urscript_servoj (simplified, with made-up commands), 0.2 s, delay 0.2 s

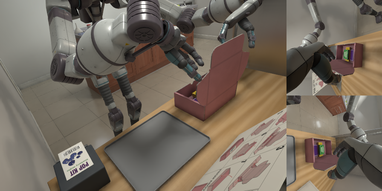R joints 64 23 -25 77 84 -91 -109, 814 -111 1104, 52 36 -77, -59 80 -2, 71, tips 21 12 153, 30 103 154, 6 104 154. L joints 66 25 -23 70 86 -97 -117, 823 167 1101, 49 -40 -78, 65 76 2, 70, tips 21 -13 153, 29 -103 155, 6 -104 154. Torso joints 546. Base. Camera 1120 -558 1363, -68 49 -54, 65 75 -14
right: servoj([1.1107, 0.4059, -0.4347, 1.3501, 1.4683, -1.5889, -1.9029])
right: rq_move(104)
right: set_thumb([0.021, 0.012, 0.153])
right: set_index([0.030, 0.103, 0.154])
right: set_middle([0.006, 0.104, 0.154])
left: servoj([1.1474, 0.4285, -0.3963, 1.2278, 1.5059, -1.7004, -2.0501])
left: rq_move(104)
left: set_thumb([0.021, -0.013, 0.153])
left: set_index([0.029, -0.103, 0.155])
left: set_middle([0.006, -0.104, 0.154])
set_torso([0.546])
set_base([0.000, 0.000, 0.0000])

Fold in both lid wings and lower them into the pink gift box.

right: servoj([1.0987, 0.3847, -0.4515, 1.3149, 1.4353, -1.5474, -1.9511])
right: rq_move(121)
right: set_thumb([0.021, 0.017, 0.153])
right: set_index([0.030, 0.099, 0.154])
right: set_middle([0.006, 0.099, 0.154])
left: servoj([1.1346, 0.4092, -0.4108, 1.1995, 1.4741, -1.6588, -2.0973])
left: rq_move(119)
left: set_thumb([0.022, -0.018, 0.153])
left: set_index([0.029, -0.099, 0.155])
left: set_middle([0.006, -0.100, 0.154])
set_base([0.000, 0.000, 0.0001])
